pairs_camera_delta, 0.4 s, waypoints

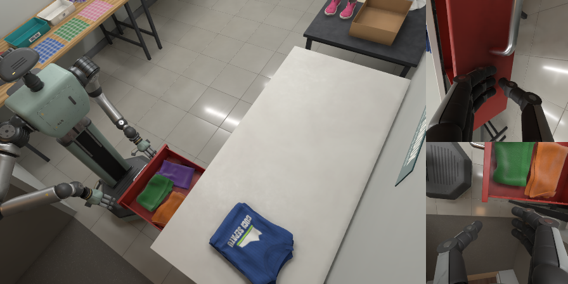R -585 335 1542, 38 45 81, 86 15 -49, 53, tips 0 -36 145, 23 34 147, 0 35 146, -23 34 146. L -387 112 1845, 65 74 18, -41 15 90, 4, tips 0 12 145, 23 -10 147, 0 -10 147, -23 -7 146. Base. Camera 2266, -14 -52 -84

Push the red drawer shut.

R: position x=+0 y=+0 z=+0 grip=-1 thumb thumb_x=+0 thumb_y=+0 thumb_z=+0 index index_x=+0 index_y=+0 index_z=+0 middle middle_x=+0 middle_y=+1 middle_z=+0 ring ring_x=+0 ring_y=+0 ring_z=+0 | L: position x=+19 y=+9 z=-9 rotation rx=-0.2 ry=+0.4 rz=-0.3 thumb thumb_x=+0 thumb_y=+0 thumb_z=+0 index index_x=+0 index_y=+0 index_z=+0 middle middle_x=+0 middle_y=+0 middle_z=+0 ring ring_x=+0 ring_y=-4 ring_z=+1 | base forward=+0 left=+0 turn_left=+0.0
